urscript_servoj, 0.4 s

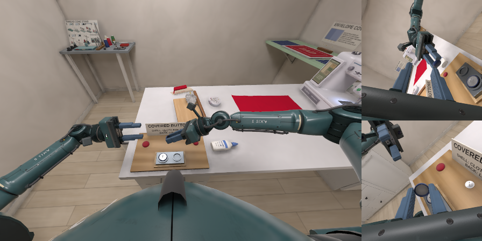R joints 76 42 -100 111 -70 22 -17, 406 23 155, 5 85 -52, 88 -28 -37, 28. L joints 20 53 -33 99 -34 63 -163, 407 140 206, 1 -100 1, -33 -1 -94, 38. Torso joints 389. Base. Camera 110 -4 558, 70 -3 -71, -5 -100 0
servoj([1.3245, 0.7378, -1.7390, 1.9298, -1.2277, 0.3922, -0.2899]) # right
rq_move(190) # right
servoj([0.3418, 0.9247, -0.5750, 1.7359, -0.5907, 1.0937, -2.8428]) # left
rq_move(167) # left
set_torso([0.389])
set_base([0.000, 0.000, 0.0000])

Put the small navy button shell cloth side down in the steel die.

servoj([1.6659, 0.4577, -2.0638, 1.9252, -1.6494, 0.6410, 0.5249]) # right
rq_move(199) # right
servoj([0.3389, 0.9188, -0.5772, 1.7244, -0.5922, 1.1011, -2.8527]) # left
set_torso([0.393])
set_base([0.000, 0.000, -0.0002])
